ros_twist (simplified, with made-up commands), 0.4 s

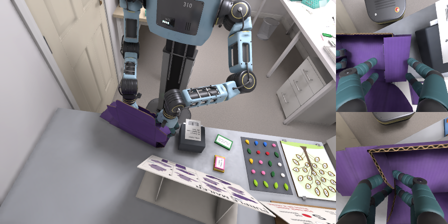R 443 -105 801, 13 -3 -99, 20 98 0, 0, tips 18 -6 129, 19 7 130, -19 8 129, -19 -5 129. L 471 92 877, -2 -11 -99, 15 98 -11, 61, tips 19 39 131, 19 -38 131, -19 -39 131, -19 39 131. Base. Camera 880 176 1582, -58 -11 -81, -32 94 10

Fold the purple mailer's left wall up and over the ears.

right_twist: {linear: {x: 0.000, y: 0.000, z: 0.000}, angular: {x: 0.00, y: 0.00, z: 0.00}}
right_gripper: {position: 0.000}
right_thumb: {thumb_x: 0.000, thumb_y: 0.000, thumb_z: 0.000}
right_index: {index_x: 0.000, index_y: 0.000, index_z: 0.000}
right_middle: {middle_x: 0.000, middle_y: 0.000, middle_z: 0.000}
right_ring: {ring_x: 0.000, ring_y: 0.000, ring_z: 0.000}
left_twist: {linear: {x: 0.003, y: 0.007, z: 0.000}, angular: {x: -0.12, y: 0.02, z: 0.03}}
left_gripper: {position: 0.074}
left_thumb: {thumb_x: 0.000, thumb_y: 0.012, thumb_z: 0.000}
left_index: {index_x: 0.000, index_y: -0.014, index_z: 0.000}
left_middle: {middle_x: 0.000, middle_y: -0.014, middle_z: 0.000}
left_ring: {ring_x: 0.000, ring_y: 0.014, ring_z: 0.000}
cmd_vel: {linear: {x: 0.000, y: 0.000}, angular: {z: 0.000}}
